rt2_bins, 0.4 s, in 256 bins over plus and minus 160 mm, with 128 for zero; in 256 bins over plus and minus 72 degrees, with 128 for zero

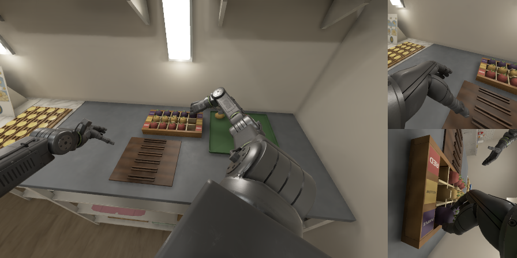R 503 -616 926, 64 -23 -73, 36 93 2, 19, tips 13 17 104, 13 59 105, 6 37 53, -9 36 47, -18 35 43. L 615 -185 1032, -19 -58 -80, -97 22 7, 81, tips 13 10 103, 18 -89 104, 3 -90 105, -11 -90 102, -24 -88 86. Base. Head -54 45. Camera 102 -69 1471, 41 -57 -71, -81 -59 0

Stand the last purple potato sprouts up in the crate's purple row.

0 129 128 124 128 128 128 241 128 128 128 128 128 128 128 128 128 128 128 128 128 128 128 128 128 128 128 128 128 0 128 128 128 128 128 128 128 128 128 128 128 128 128 128 128 128 128 128 128 128
